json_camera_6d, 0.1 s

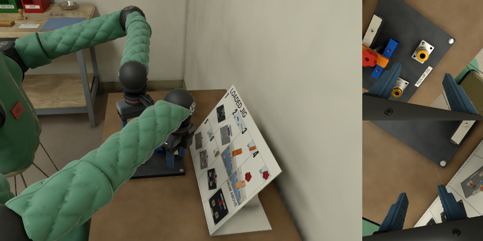R -14 121 882, -4 79 61, 60 -47 65, 50. L -149 33 950, -4 80 60, -88 26 -40, 70. Camera 764, 4 -79 -61
{"right": {"position": [-0.014, 0.121, 0.882], "rotation": [-0.800, -0.391, 0.455, 0.599, -0.470, 0.648], "gripper": 0.050}, "left": {"position": [-0.149, 0.033, 0.950], "rotation": [0.472, 0.549, -0.690, -0.881, 0.257, -0.398], "gripper": 0.070}}

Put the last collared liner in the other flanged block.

{"right": {"position": [-0.014, 0.121, 0.882], "rotation": [-0.800, -0.391, 0.455, 0.599, -0.470, 0.649], "gripper": 0.050}, "left": {"position": [-0.148, 0.023, 0.943], "rotation": [0.471, 0.548, -0.691, -0.881, 0.257, -0.397], "gripper": 0.070}}
